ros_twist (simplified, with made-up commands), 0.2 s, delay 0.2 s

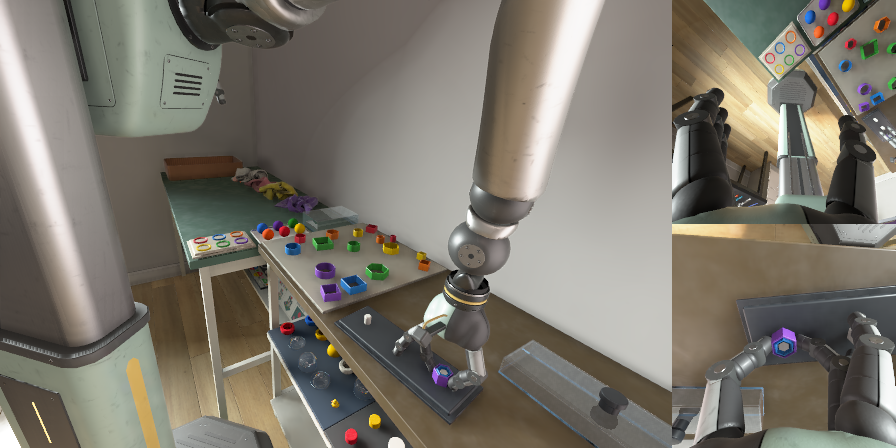R 43 -564 31, 2 3 -100, 60 80 3, 22, tips 0 -21 144, 23 77 145, 0 19 146, -23 84 143. L 395 115 441, 0 0 -100, 0 -100 0, 126, tips 0 76 145, 23 -74 147, 0 -74 147, -23 -74 147. Camera -372 -467 435, 91 21 -36, 24 -97 4

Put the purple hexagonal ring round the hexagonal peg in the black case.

right_twist: {linear: {x: 0.000, y: 0.000, z: 0.000}, angular: {x: 0.00, y: 0.00, z: 0.00}}
right_gripper: {position: 0.026}
right_thumb: {thumb_x: 0.000, thumb_y: -0.011, thumb_z: 0.001}
right_index: {index_x: 0.000, index_y: 0.000, index_z: 0.000}
right_middle: {middle_x: 0.000, middle_y: 0.017, middle_z: 0.002}
right_ring: {ring_x: 0.000, ring_y: -0.009, ring_z: -0.001}
left_twist: {linear: {x: 0.000, y: 0.000, z: 0.000}, angular: {x: 0.00, y: 0.00, z: 0.00}}
left_gripper: {position: 0.126}
left_thumb: {thumb_x: 0.000, thumb_y: 0.000, thumb_z: 0.000}
left_index: {index_x: 0.000, index_y: 0.000, index_z: 0.000}
left_middle: {middle_x: 0.000, middle_y: 0.000, middle_z: 0.000}
left_ring: {ring_x: 0.000, ring_y: 0.000, ring_z: 0.000}
